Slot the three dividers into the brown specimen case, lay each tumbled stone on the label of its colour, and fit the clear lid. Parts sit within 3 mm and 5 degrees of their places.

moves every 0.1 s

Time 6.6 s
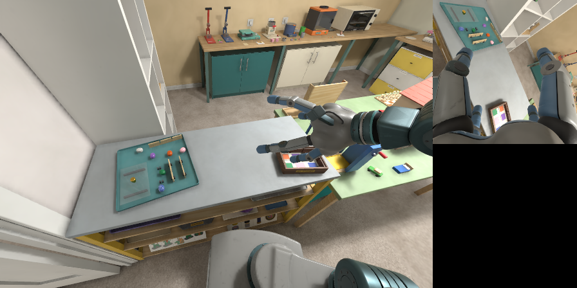C549 R543575331452563561576495565160t500407658i593500658m500593658r407500658e574550228 E504549

hold
R500497500
R500490500e500491500
R500482500e500482500
R500477500e500477501
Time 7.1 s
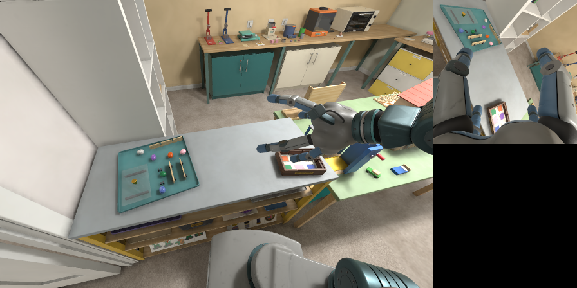C549 R543574331452563561576495565160t500407658i593500658m500593658r407500658e574551228 E504549

R500476500e500478502
R500478500e500481501
R500482500e500482500
R500485500e500482499
R500490500e500485497
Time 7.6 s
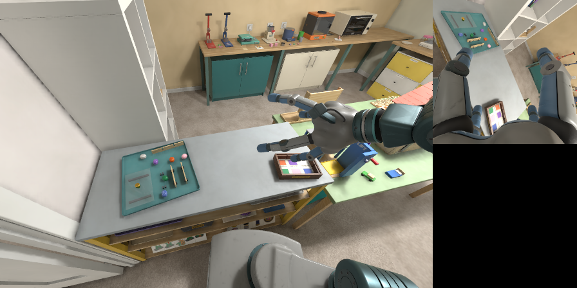C549 R543574331452563561576495565160t500407658i593500658m500593658r407500658e574551228 E504549

hold
hold
hold
hold
hold
B499500496
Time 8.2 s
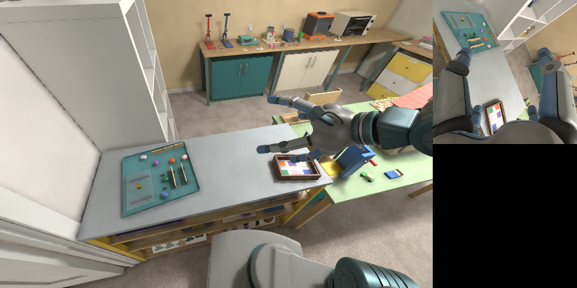C549 R543575331452563561576495565160t500407658i593500658m500593658r407500658e574550228 E504549

B496500485
B492500470
B488500456
B485501445
R501500500 B483501437
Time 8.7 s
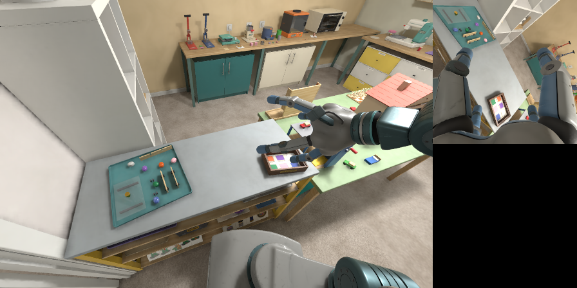C549 R543575331452563561576495565160t500407658i593500658m500593658r407500658e574550228 E504549

B481501432
B480501429
B480501429
B482501432
B483501439
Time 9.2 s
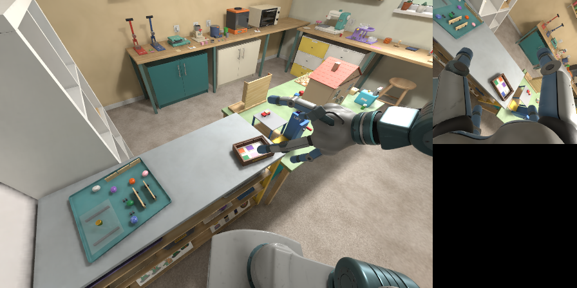C549 R543575331452563561576495565160t500407658i593500658m500593658r407500658e574550228 E504549

B486501449
B489501461
R499500501 B493500474
B496500489
B492500498
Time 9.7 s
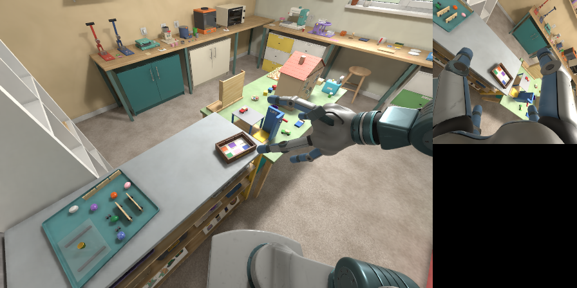C549 R543575331452563561576495565160t500407658i593500658m500593658r407500658e574550228 E504549

B479500501
B464500501
B455500500
B454500500
B461500500
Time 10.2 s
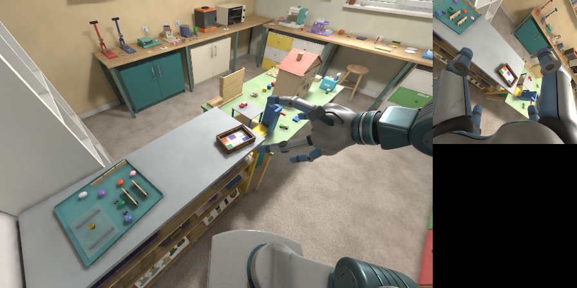C549 R543575331452563561576495565160t500407658i593500658m500593658r407500658e574550228 E504549

B475500500
B490500501
B499500507
B501500517
B500500530
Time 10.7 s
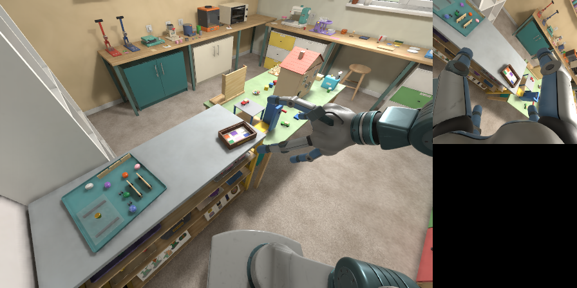C549 R543575331452563561576495565160t500407658i593500658m500593658r407500658e574550228 E504549

R499499499 B500500541
R499500500 B501500550
B501500557
B500500564
B500500569
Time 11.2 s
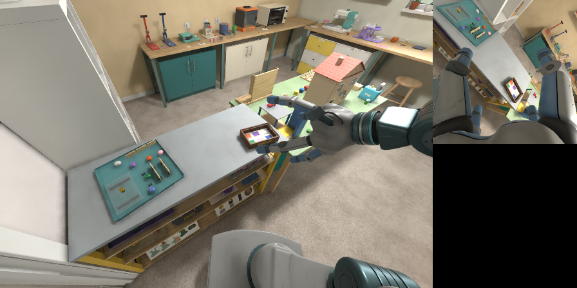C549 R543575331452563561576495565160t500407658i593500658m500593658r407500658e574550228 E504549

B500500574
R499500501 B500500577
B500500578
B500500577
B501500574
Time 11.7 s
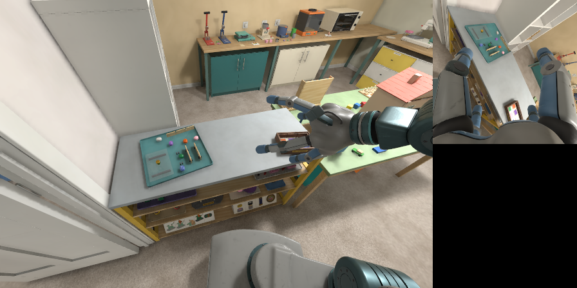C549 R543575331452563561576495565160t500407658i593500658m500593658r407500658e574550228 E504549

B501500570
B500500565
B500500558
R501500499 B500500550
B500500541
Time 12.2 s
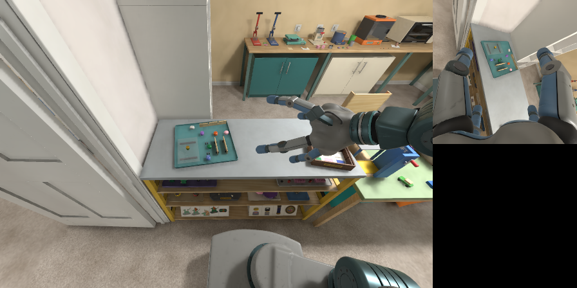C549 R543575331452563561576495565160t500407658i593500658m500593658r407500658e574550228 E504549

B500500530
B500500519
B500500509
R501500500 B506500502
B519500499
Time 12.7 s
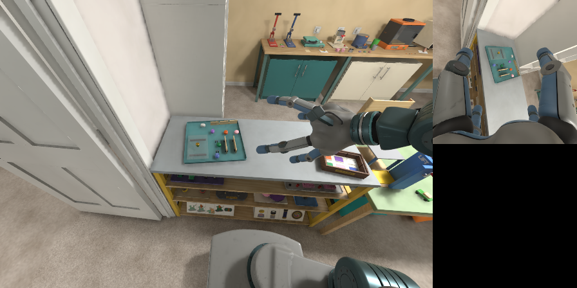C549 R543575331452563561576495565160t500407658i593500658m500593658r407500658e574550228 E504549

B533500499
B545500500
B553500500
B556500500
B554500500
